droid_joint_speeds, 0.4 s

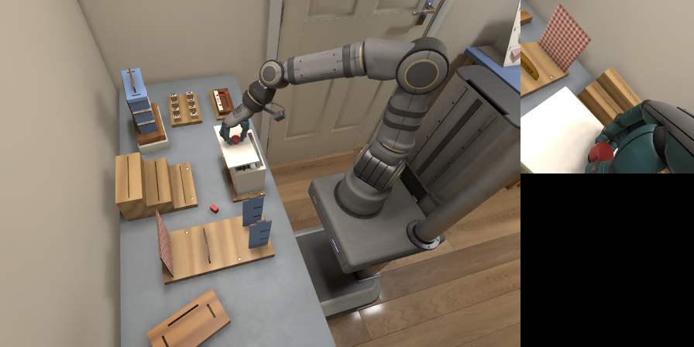R joints 146 9 106 120 27 38 -61, 392 -203 196, 1 0 -100, 100 3 1, 19, tips 12 23 105, 18 55 106, 3 55 106. Torso joints 511. Base. Camera 508 349 810, -20 -55 -81, -96 27 5

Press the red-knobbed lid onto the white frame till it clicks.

[-0.04, 0.08, -0.06, 0.00, -0.11, 0.01, 0.05, 0.95, 0.000, 0.000, 0.000, 0.000, 0.000, 0.000, 0.000, 0.000, 0.000, 0.001, 0.000, 0.000, 0.000]
